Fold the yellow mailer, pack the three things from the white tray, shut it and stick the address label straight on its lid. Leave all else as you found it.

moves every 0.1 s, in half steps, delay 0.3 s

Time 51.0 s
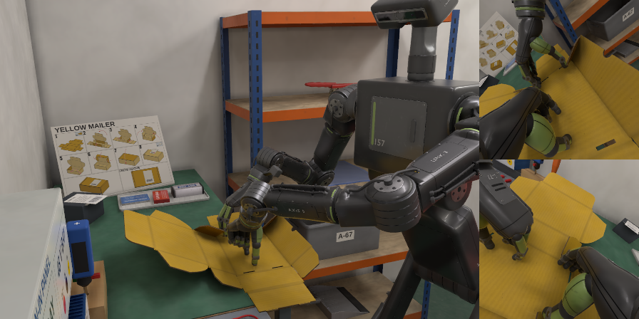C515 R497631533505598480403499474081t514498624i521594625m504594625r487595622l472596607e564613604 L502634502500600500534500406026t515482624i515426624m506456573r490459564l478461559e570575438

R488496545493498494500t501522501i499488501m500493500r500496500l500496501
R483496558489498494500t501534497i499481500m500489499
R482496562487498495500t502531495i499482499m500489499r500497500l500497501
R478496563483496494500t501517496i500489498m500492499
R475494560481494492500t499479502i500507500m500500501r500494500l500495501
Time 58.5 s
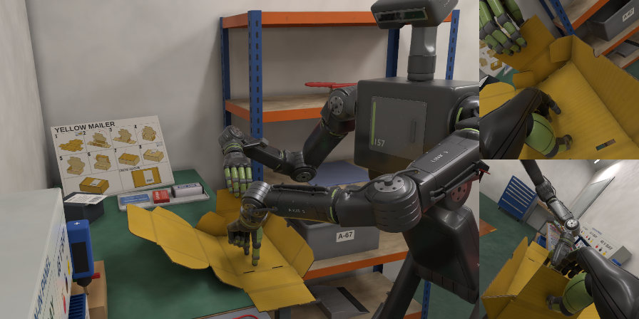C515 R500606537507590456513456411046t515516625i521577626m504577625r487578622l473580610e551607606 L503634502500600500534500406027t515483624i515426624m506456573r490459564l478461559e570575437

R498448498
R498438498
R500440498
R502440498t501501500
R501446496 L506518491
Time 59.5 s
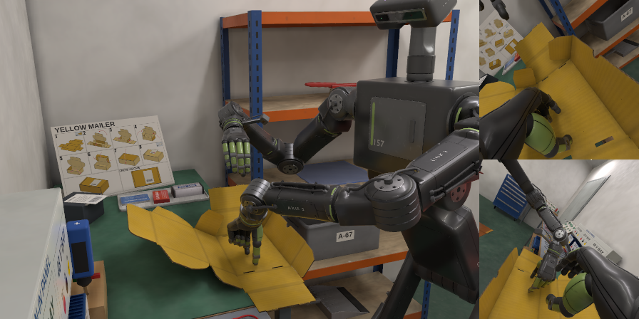C515 R499588535505591460503460409045t515517624i521577626m504577625r487578622l473580610e541599609 L503629500501600498533497406028t515483624i515423625m506456573r490459565l478461559e570571435

R502508472513532495500 L506460464518476494500
R500510473513532495500 L505484458520472494500
R502512474514532493500 L507496459520470494500
R501512476514532493500 L509502461522470494500
R501514478513534495500e481498484 L509504461522472494500
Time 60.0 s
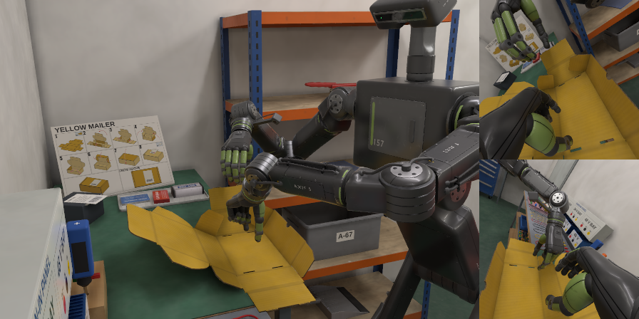C515 R499591528501596471475472407046t515516625i521577626m504577625r487578622l473580610e541597610 L504614495504600508547505412030t515484625i515422625m506457574r490459566l478461560e573566427

R501520478511534494500 L509504461520472494500
R502526480510532494500 L507504460520470494500
R501534484510534494500 L509506461520470494500
R503542486508534493500 L509506461522472494500e541516472
R504554493505534495500 L509506461522472494500
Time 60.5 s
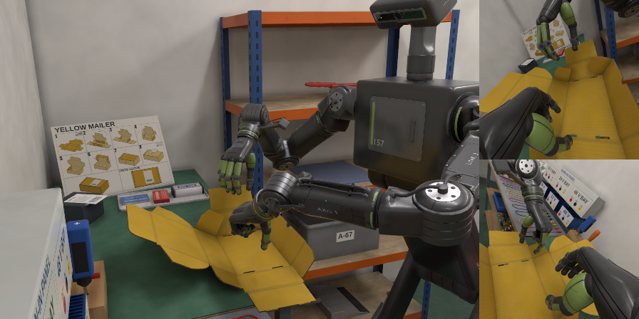C515 R499596522501599483446486417046t515516625i521577626m504577625r487578622l473580610e536596608 L505615485504596528570518431030t515484625i515422625m506457574r490459566l478461560e584571417

R503564497503536497500 L511506459520472494500
R503566497503536497500 L510504461520472494500
R501568496503534495500 L510506461520470494500
R500568498503534495500 L509506461522470494500
R500566498503536497500 L509506461522472494500
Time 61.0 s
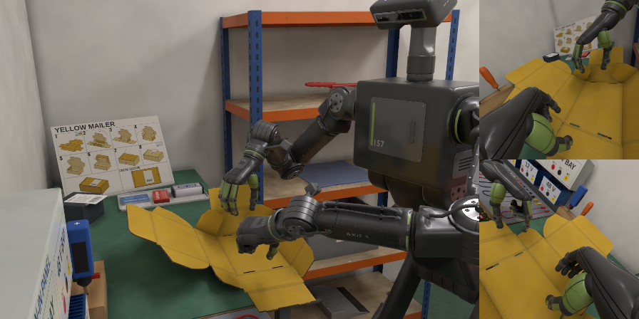C515 R499611520502599488421494439046t515516625i521577626m504577625r487578622l473580610e539603603 L507617474499588547587524457030t515484625i515422625m506457574r490459566l478461560e596576409

R502564498503532497500 L508506463520472494500
R502560498503526497500 L508506463520472494500
R502548498500514500500 L510506463520472494500
R502534500500504500500 L510506465519472496500
R502518502 L507502479511482496500
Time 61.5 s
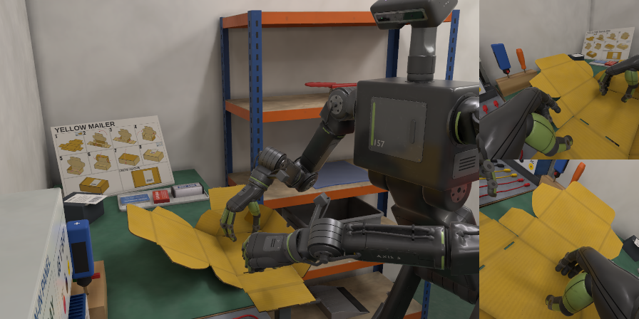C515 R498632519503599490405500469046t515516625i521577626m504577625r487578622l473580610e551613596 L508618463487576563597524491030t515484625i515422625m506457574r490459566l478461560e609581404

hold
L498498502500500500500
hold
Rt500501500m500501502
hold
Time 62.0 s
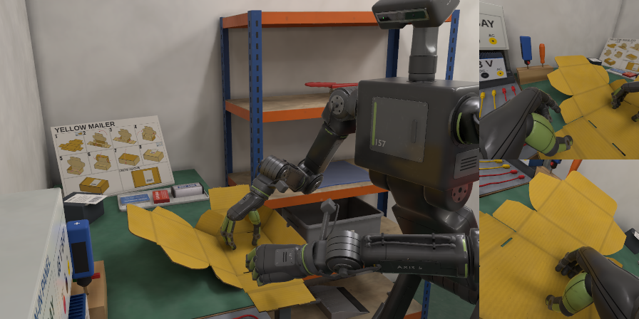C515 R498635519502599490404499471046t515516625i521577626m504576624r487578622l473580610e553614596 L509619458480571568597522506030t515484625i515422625m506457574r490459566l478461560e614581403

hold
Rt499502500m499502503 L500500502
R503514503500500498500 L499500504
Rm499503503
Rm499504502
R505516503t500503500
Rm500505502
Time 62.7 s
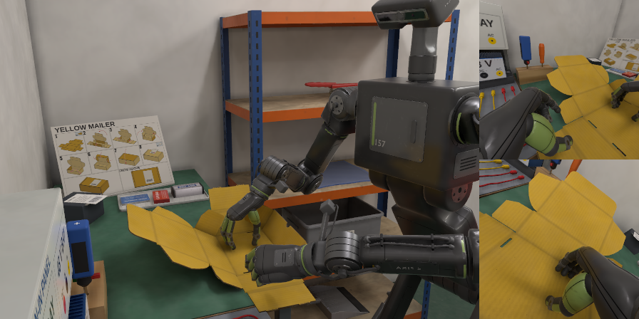C515 R498634519501599490404498472046t515515625i521577626m504575625r487578622l473580610e553614596 L509619459480571568597522506030t515484625i515422625m506457574r490459566l478461560e614581403

Rt500504499 Lt500502500i500497500m500500501
Lt499514500i501483498m499496513r499501505l501500501
Lt499532496i503470494m498476533r498491529l501500515
Rt500502500 Lt499543487i505456484m498435538r496457547l497479541
Rt500501500m500505503 Lt500538483i505467486m499421522r496419536l490440540
Rm500506503 Lt500524484i504477487m500440503r499419511l490416509
Lt501510491m500472494l493433485
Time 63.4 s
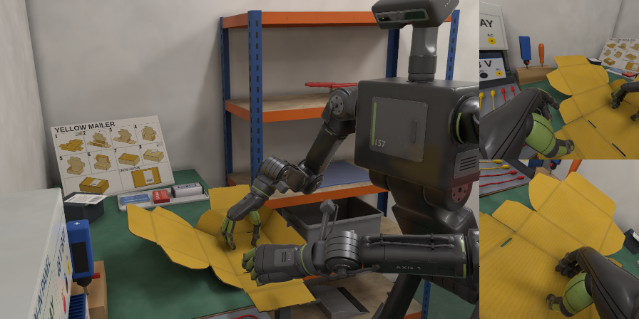C515 R498635519501599490404498472043t515518624i521577626m504576625r487578622l473580610e553614596 L509619459480571568597522506052t514497625i516407624m505452588r490460574l479462563e614581403

Lm500489495l498467480
Rt500500501m499506503 Lr501494496l500491491
Rm499507503 L493500505497500493500e482478496
Rt500499501 L481498512490500481500l501499498e454454496
L472496516484498472500r500499499
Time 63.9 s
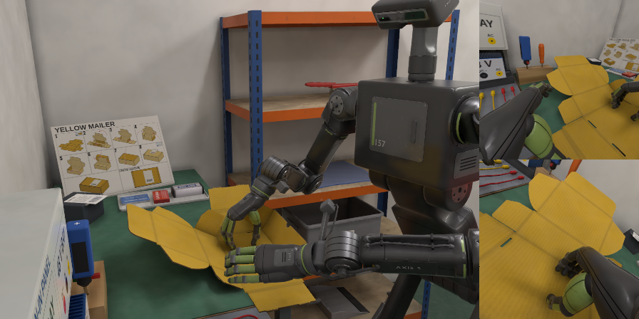C515 R498634519501599490404498472043t515518624i521577626m504576625r487578622l473580610e553614596 L509619459480571568597522506096t515536607i521371607m504374610r487372607l469378587e614581403

Rt501498500 L471500518482498469500
L471498518482498469500
Rt501497500m500508503 L472498516482498469500
L472502516484498470500
L473512519484498470500
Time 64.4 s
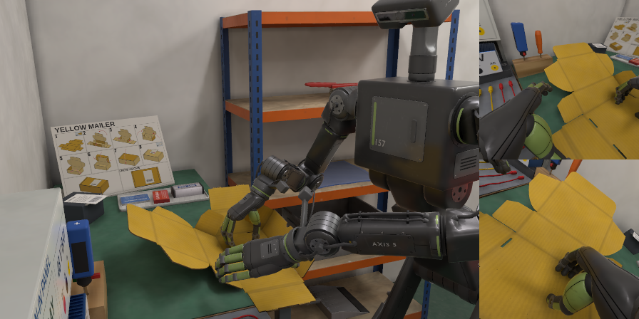C515 R498634519501599490404498472043t515518625i521577626m504576625r487578622l473580610e553614596 L505620461493579561600505505096t516536607i521370607m504370608r488369604l469375583e602572404

L480526518485498474500
Rt501497501m500509503 L490548518488500479500
L507550516491502486500
Rt501496500m500510503 L527530516495502497500
L536510512502502511500e531502472
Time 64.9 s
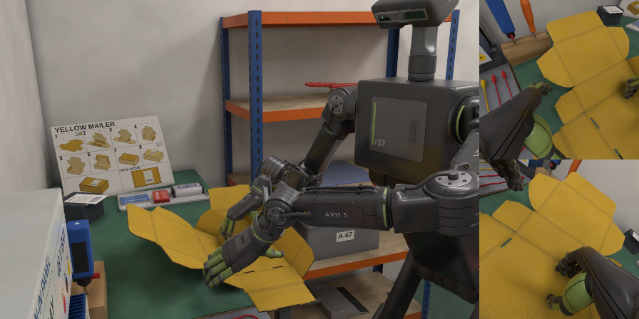C515 R498634519501599490404498472043t515518624i521577626m504576625r487578622l473580610e553614596 L499623466516586549597477509096t516536607i521370607m504370608r488369604l469375583e584565413

L533498509512500521500
Rm499511503 L527494508519500527500
Rt500497500 L527496508520500529500
L527500510518502529500i500501501
Rm499511503 L525502509518504529500
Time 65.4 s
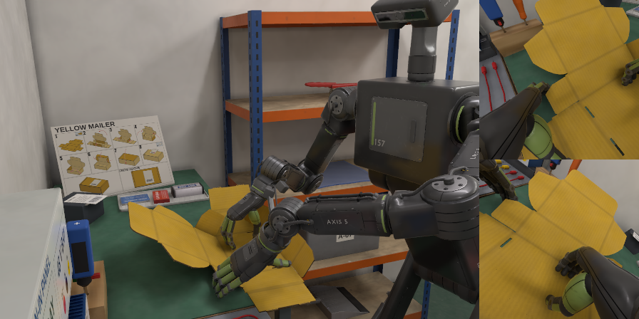C515 R498634519501599489404498472045t516516624i521577626m504576625r487578622l473580610e553614596 L504630469515586548597479508096t516536607i521370606m504370608r488369604l469375583e587568412

Rt500499501 L525506509516504530500i500502502
Rm500512503 L526510512514502532500
L533510517512502527500i500503502
Rt500499500 L542508523510502521500
Rt499499500 L542504532508496510500i500503502
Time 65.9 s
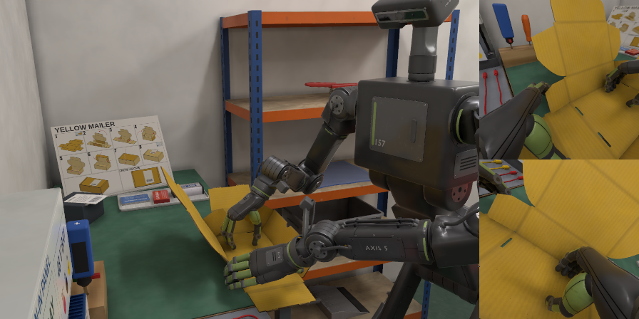C515 R498634519501599489404498472046t515515624i521577626m504576625r487578622l473580610e553614596 L510630472492578562600506504096t516536607i521369606m504370608r488369604l469375583e603577406

R502516502 L534498532508488493500
L516490528506482483500i500503502
L496484526505478479500
L482482527506478481500
Rt502500500 L469482530506482483500t504501500i501501501
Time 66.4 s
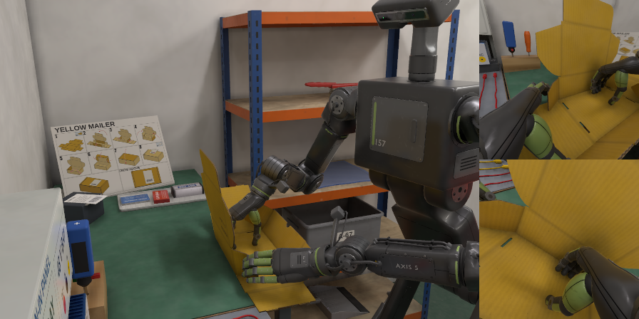C515 R498634519501599490404498472046t515516625i521577626m504577625r487578622l473580610e553614596 L520631478480570568598519509096t516536607i521370607m504370608r488369604l469375583e618592408

L464484533503484484500t505501500
L464484535503486486500t506501500i502500500
Rt503502500 L473490531503488488500t504498501r500504504l501503504
Rt504502500 L484494517t501494504i501503502m500502501r500507506l502505506
Lt500488508i501507505m500504502
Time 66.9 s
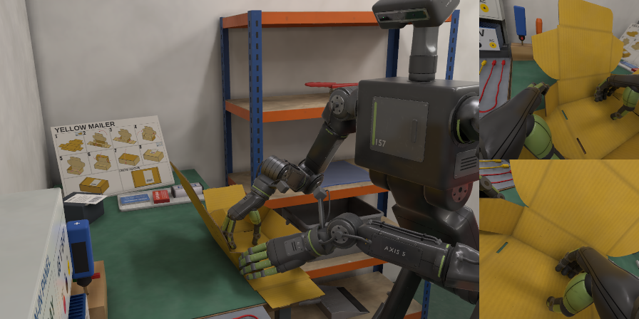C515 R498634519501600490404498472047t513515625i521577626m504577625r487578622l473580610e553614596 L515627484480570568596502527096t513537606i520372608m504370608r488369604l469375583e614601418

Rt504503500 Lt500484510i501511506m500506502
Lt500486509
Lt501480510i501512506m500505502
Lt501482508
Rt502502500 Lt502478507i501511505m500504502
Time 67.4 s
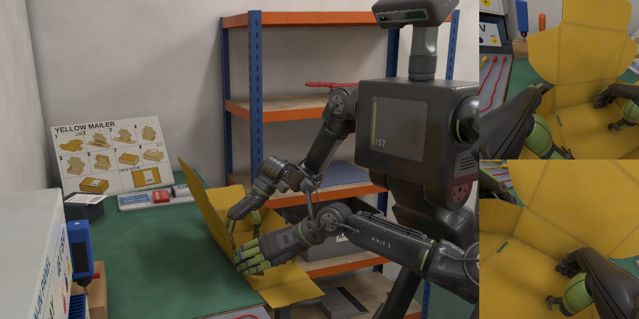C515 R498634519501599490404498472046t515516624i521577626m504578625r487578622l473580610e553614596 L512625487479570568594496533096t515528612i519374610m504374610r488375610l471380589e609602422

Rt501502499m501511503 Lt502482505i500510504m500503501
Lt502482504i500513506m500507504r500505504l501504504
Lt501491502i501510505m500506504r500506504l501505505
Rt499499501 Lt501499500i501507505m500504504r500506504l501505505
L501502506t500508498i501505504m500502503r500505504l500504504
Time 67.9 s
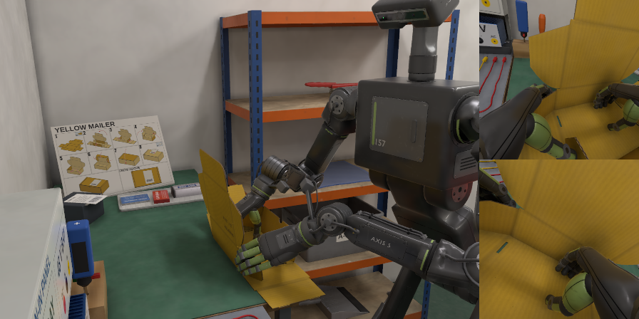C515 R498634519501599490404498472045t516517624i521577626m504578625r487578622l473580610e553614596 L512625487479571568594497533096t515502624i520385615m504380612r488376610l471380589e609602422

Lt500515496i501502502m500500502r500505503l500504504
Rt498498500 L503506507500506502500t504515496i501502501m500499501r500502502l500502502
R502520500 L505514505498512510500t501518495i501497498m500495498r499497498l500497498
R502522498 L508518502495516513500t503521492i501490493m500489493r499488492l499494494
Rt498497500 L510520500495518515500t499523489i502489493m500488493r500491492l498490490
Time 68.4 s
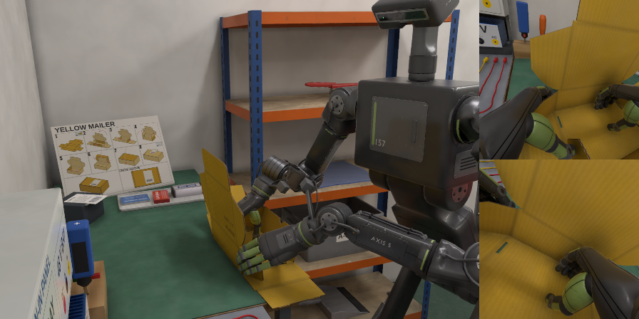C515 R498634519501599490404498472044t516518624i521577626m504577625r487578622l473580610e554614596 L512625487479571568594497533096t515500624i520386618m504386618r488384616l472387596e609602422

R502522500t497497500 L505520503497514516500t500518489i501491494m500491494r500490492
Rm501511503 L503522505499508514500t498513488i501492494m500494496r500493494
L502522511501502513500t499506493i501495495l499496496
L496522518504494511500t499502497m500498498l499496496
L494516517505490507500l499496495
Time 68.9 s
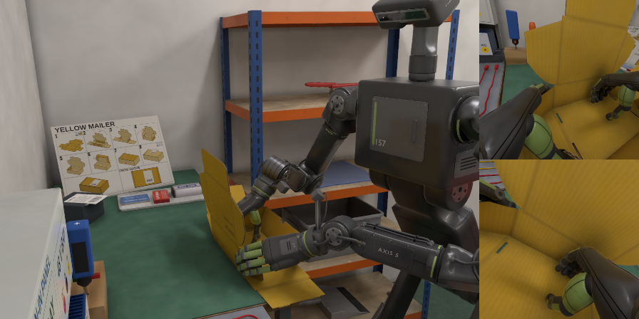C515 R498634519500599490404497472044t516518624i521577626m504577625r487578622l473580610e554614596 L514629487478570568597510522096t516531612i521372609m504373611r488374609l471381590e613602419

Rt496497501 L496510509i501502502
Rt496496501 Li500503503
Li499504504
Li499505505
Rt496495500 L499506506500498500500i499505505
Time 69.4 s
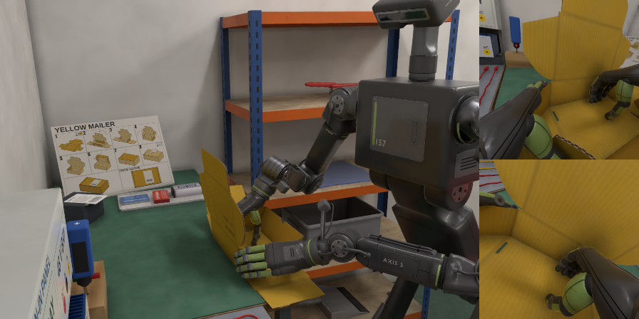C515 R498634519500599490404497472044t516518624i521577626m504577625r487578622l473580610e554614596 L513633490469566568595518526096t515536606i522366603m504370608r487369605l470377586e618609425

L501510513501494504500i499506505
L502512521501488504500i499506504
Rt495494500 L496508528503478503500i499507505
L494500525506478493500i500508506
L498488518509488479500i500509506
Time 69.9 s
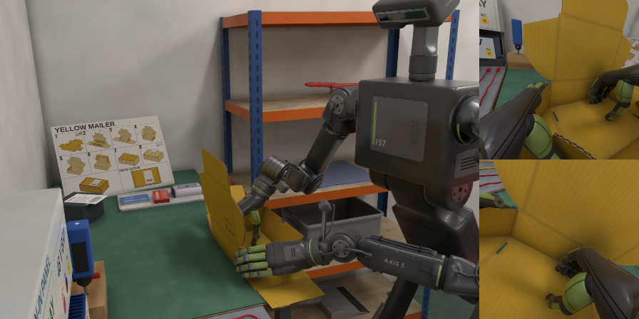C515 R498634519501599490404498473044t516518624i521577626m504577625r487578622l473580610e554614596 L513633491465565567594521528096t515536606i522367605m504370608r487369605l470377585e620611428

Rt497494500 L495480511509494475500t504498502i501505503m500501500r500506505l501503504
L494474507509498475500t506495504m500502501e463486490
L494474507507498477500t507490508i501506504m500503502e464486488
Rt499495501 L493478503505498485500t507494505i501503502m500501501
L493482505504498491500t507497503i501502501
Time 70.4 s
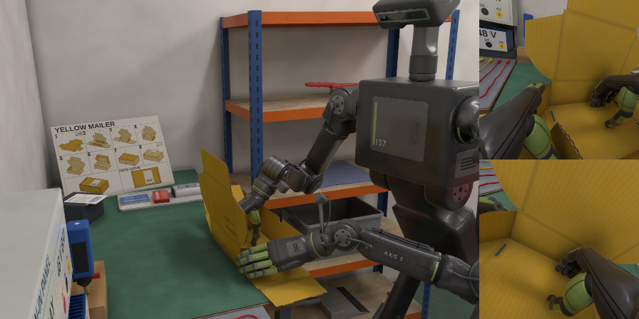C515 R498634519500599490404497473045t513517624i521577626m504577625r487578622l473580610e554614596 L513632494462566565590511541096t508536606i520371607m504370608r487370605l470377586e621617439

Rt500495501 L493488505t508498502i501502501r500501501
Rt501495500 Lt508497503i501502502m500501500
Lt508496504i501503503m500501501
Rt502495500 Lt508495505
Lt508493505i501505503m500502501r500501501l500501501
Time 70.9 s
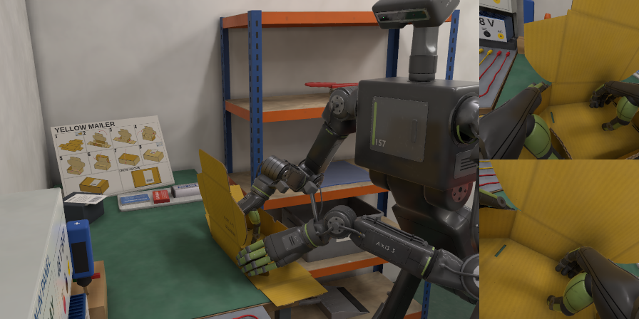C515 R498634519501599490404498472045t513517625i521577626m504577625r487578622l473580610e553614596 L513628494470567568591498542096t506532608i520372608m504372609r487375610l471380590e616615436

Li501505503m500502501r500502501
Rt503495501 Lt508498502i501502502m500501501
hold
L499500506498502502500t504500501i501501501r500499500
Rt504495501 L505508503493510503500t500499501i500501501r500499500l500499500
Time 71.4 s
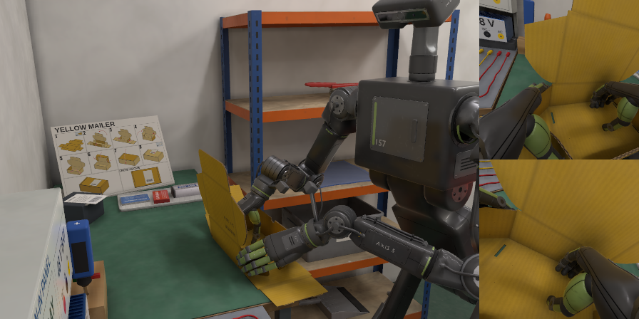C515 R498634519500599490404498472046t513516624i521577626m504577625r487578622l473580610e553614596 L513628493470567568591498542096t507530610i520374609m504374610r487377611l471382591e616615436

Rt504495500 L508516502489512504500t499501498i500500499m500498498r500497498l500498498
Rt504495500 L508522500484510507500t497502498
L506526501481506512500t499502498
L503532503481500514500l500499499
Rt504496501 L501528504485498511500t500500499
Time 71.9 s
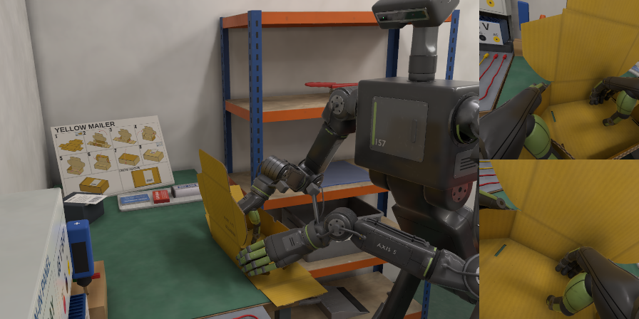C515 R498634520501599490404498472046t514516625i521577626m504577625r487578622l473580610e553614596 L514630493472570566593502537096t508531611i519370607m504374611r487376611l471382591e617613434

Lt500500499i500506504
Rt504497501 Li501506505
Rm500510503 Li502507505
Rt504497500 Lt498498501i502508506
Rm499510502 L503502505502502498500
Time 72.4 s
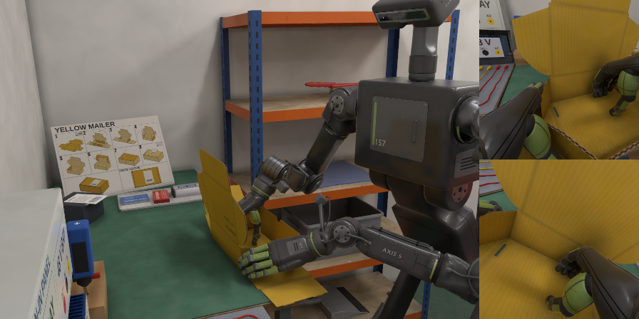C515 R498634520500599490404497472046t515516624i521577626m505578625r487578622l473580610e553614596 L515635493466575557592516535096t508534607i518368605m504372609r487374609l471380589e620616436

L507498508507502495500i502509506
L506498510507502495500t498498501
Rt504498501 L505500507503502497500i502511507
L504500511502498498500t500500501
Rt504499501 L501502516504492501500t501501500i503512507
L497502522504488501500i503513508
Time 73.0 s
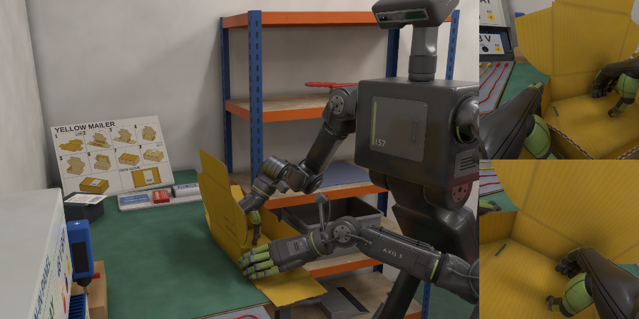C515 R498634520500599490404497472047t515515624i521577626m504578625r487578622l473580610e554614596 L515634493467573559593513535096t506532608i519368605m504372609r487374609l471380589e621616436

L497502522506486501500
Rt505499501 L498502520504490501500i503514508
Rt505499500 Lt502500500
Lt504499501i502514508
Rm500509503 Lt505499502i503514508
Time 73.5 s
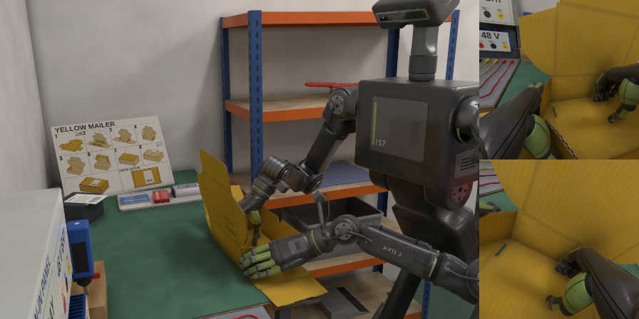C515 R498634519501599490404498472046t514516625i521577626m504578625r487578622l473580610e553614596 L515634494461571558589512545096t505533608i519369606m504372609r487374609l471380589e623619443

L501502515t506498502i503515508
Rm501509503
Lt506498502
Rt505500501 Lt506497503
Rt505501501 Li503515508
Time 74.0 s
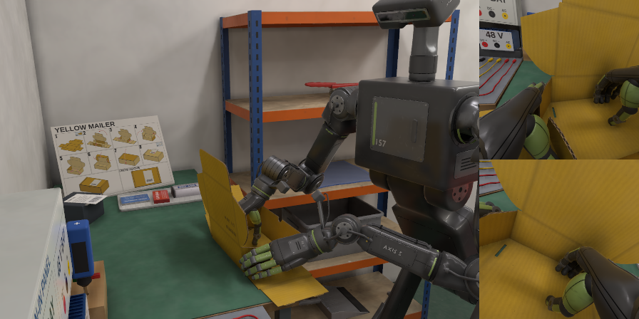C515 R498634520500600490404497472047t515515624i521577626m504578625r487578622l473580610e554614596 L515634495459571558588512547096t504534607i519371607m504372609r487374609l471380589e623620445

hold
Rt504501500m501509502 Lt506497504i503516509
L501500506502512498500
L503498495506526499500t514498503i503511507m500500501r500497497l499497497
Rm500508502 L501496486509534498500t508498502i502503503m500499500r500501501l500500499
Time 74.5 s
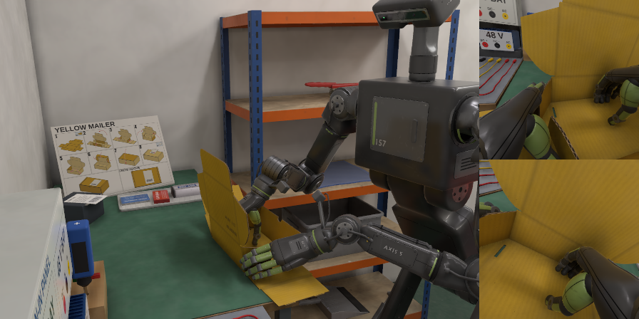C515 R498634520500600490404498472046t515516625i521577626m504578626r487578622l473580610e554614596 L515634495459571558588512547096t505534607i519371607m504372609r487374609l471380589e623620445

Rt503502500 L499494484511534496500t504496503i502502502m500500501e466438404
L496492483511526496500t499489507i502506504m500503501l500501501e466440423
L491490484509518496500t500479510i502512506m500506502e470452448
R502522498 L488488487507514497500t501468512i501517508m500509503
Rt503503500 L488488489507512497500t502471510i501515507
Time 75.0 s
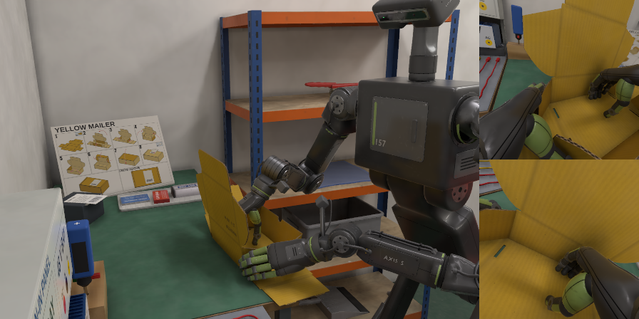C515 R498634520501600490404498472047t516515624i521577626m504578625r487578622l473580610e553614596 L516633491474566570596509527096t516530611i519372608m504372610r487375610l471381591e619611428

L490490490507512497500t501478506i502516507m500507503r500502501l501500500
Rt503504500 L492490492507512497500t500487503i502516507m500505503r500503502l500501501
L492490492507510497500t499490501i503516506m500505503r500504503l500502502
L492492492506508499500t500490500i503517506m500506504r500505504l500503503
Rt503505500 L491492494506508499500t500490499i503517506m500507504r500506504l501505504
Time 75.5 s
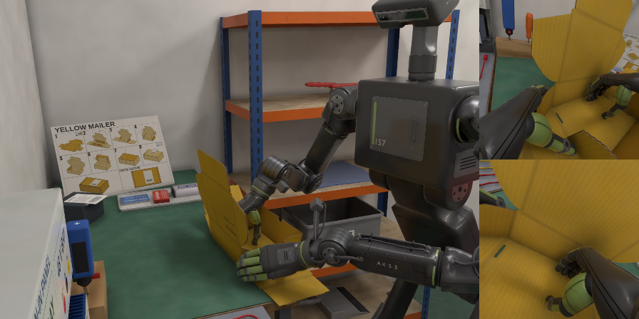C515 R498634520501599490404498472047t515515624i521577626m504577625r487578622l473580610e553613596 L513631488485562577599504516096t516495626i518385615m504382614r487376611l471381591e612600418

Rm500508503 L491492496506508499500t502487498i502513505m500506504r500505504l501505504
L492492498506506501500t501488498i502513505m500507503r500506504l500505504e489490495
L494494501506504501500i502512504m500506503r500505503l500504503e490494498
Rt503506500 L492496500506504499500t499502500i502509503m500504502r500505503l500504503e493500505
L492494500504506499500t499536499i502504504m500506505r500513503l500510507e494506509
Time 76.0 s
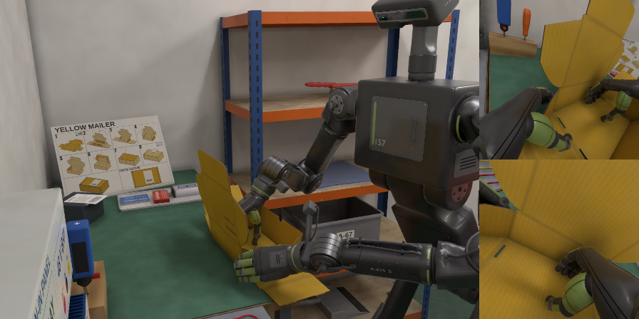C515 R498634520501599490404498472047t515515624i521577626m504577625r487578622l473580610e554613596 L511629485491557582600501510070t516479625i518396621m504391619r488384616l472387596e607594414

L491494502504504499500t499533500i503503504m500504504e496508509
Rt503507500 L491498502504502499500t500522499i503505503m500507503r500512502e496508509
L492500500504502501500t500504499i503506502l501506503e496508509
L492500500504502499500i503503501m500502500l500501501
L489500502504500499500i501499500r500505500l500505502
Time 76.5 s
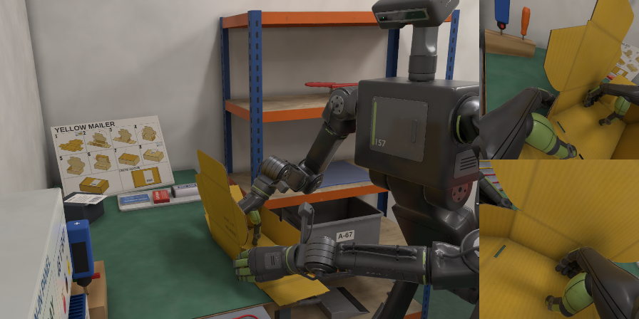C515 R498634520501599490404498472047t515515624i521577626m504577625r487578622l473580610e553614596 L509628485494553585600500507089t515503625i519399625m504399625r488398621l472398604e605594415

Rt503507500 L489500502504500499500t500487502i500505501m500503500l500504502
Rt503508500 L490500500504500499500t501474501i499512502m500507500
L490500500t502462498i499520502m500510500
L489500502502498500500t501470496m500508500
Rt502508499m501508503 L491502504502496498500t501477495i499516500m500506500
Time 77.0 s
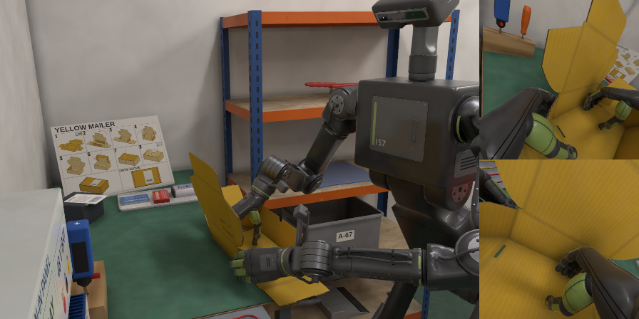C515 R498634520501599490404498472047t515515625i521577626m504578625r487578622l473580610e553614596 L507628485495550587600499507080t515498626i521402626m504404625r488406622l472406607e604595418

L491502504502496498500t498520500i500504497m500505500r500510500l500507502
L491502504502498498500t498522502i501496498m500502500r500502500l500504501
L491502504502498500500i501484498m500505500r500511500l500510501
Rm500508504 L491500502502496500500t500501500i501494500m500501500l500507500
L489500502502496498500t501483497i500510499m500503499r500508500
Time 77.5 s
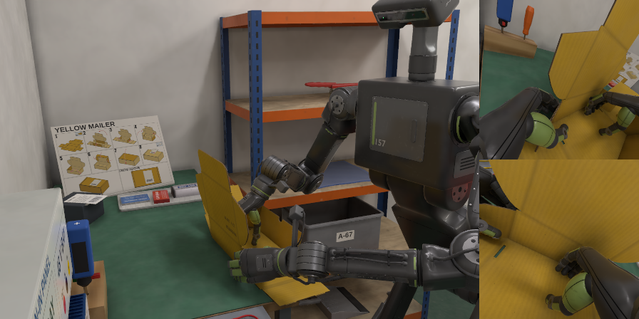C515 R498634520501599490404498472044t516518624i521577626m504577625r487578622l473580610e553614596 L504628486493547588600498509048t515478624i520416626m504416625r488412622l472410609e602597420

Rt501504500 L489500504502496498500t502470493i499522499m500506499
Rt500502500 L489502504502496500500t503467489i499522498m500508498
Rt500501500 L491502502502496500500t504469486i499522497m500509498
L496500501t502484493i500514498
Rt499500500m501510503 Lt500495500i500512498m500508500r500508500l500508500
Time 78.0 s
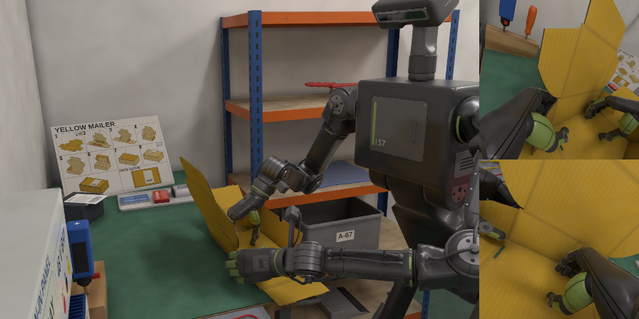C515 R498634519500599490404497472041t516520624i521577626m504576625r487578622l473580610e554614596 L501628487490545589599497513029t516464621i521419625m504420625r488419622l472418609e601597421

Rt499499500 L500500500t498506506i500507499m500504501r500509500l500509500
Rt499498500m501511503 Lt498511507i500504499m500502501r500509500l500509500
Lt498515507i501499500m500498501r500506500l500506500
Rt498497500 Lt498514505i501497500
Rt498496500 L498500500502496500500t499512503i500498501m500498501l500501500
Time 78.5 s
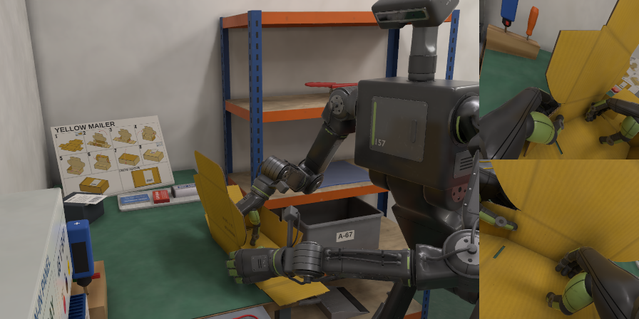C515 R498634519500599490404497472041t516520624i521577626m504576625r487578622l473580610e554614596 L500628487488545589599497514004t517449617i520430625m504431624r488427622l472425609e601597421

Rm501512503 L496500499502490502500t499513502i500498501m500502501r500502500l500502500
Rt497495501 L496500501501488504500m500504501
L497500503501488504500t500503501r500505500l500505500
Rt497494501m501513504 L498500502502488502500m500505500
L496498501502488502500t501495499i500504499m500502499r500501500l500501500e499494494
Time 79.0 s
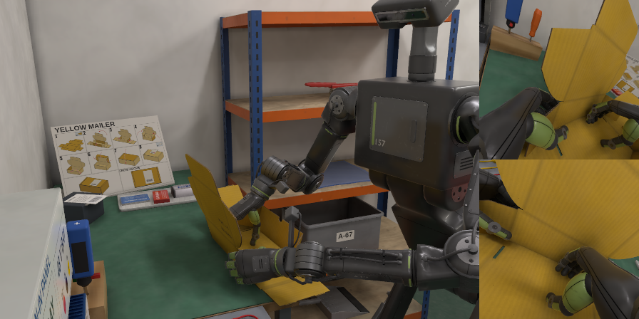C515 R498635519500599490404497472042t516520624i521577626m504576625r487578622l473580610e554614596 L500628487484544588598498519026t515469624i521425626m504430625r488432622l472430609e601597421

Rt497492501 L497498505501488504500t502483495i500511498m500504498
L497498505501490504500t503475490i500516497m500506497
Rt496492500m501514503 L497498505501490504500t503473488i500517496m500507497e521536527
Rt496491500 L497498503501488504500t503479488i499515495m500507497
Rt496490500 L496498501501486504500t501489494i499511496m500504499
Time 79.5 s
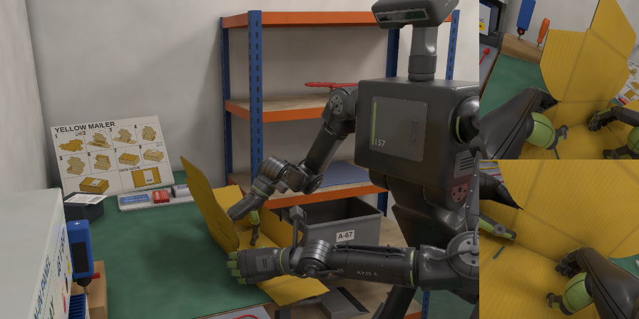C515 R498634519500599490404498472042t516519624i521577626m504576625r487578622l473580610e553614596 L499628488472542586595502530015t516461622i521430625m504434624r488435622l472433609e602598420

Rm501515503 L496498501501488504500t502485491i499515495m500505499
L496498499500492502500t502483490i500518494m501507498r500501500l501501500
Rt498492500 Lt503481489i500519493m501509497r500505500l501505500
Li500519493
Lt502480488i500519493l500504500
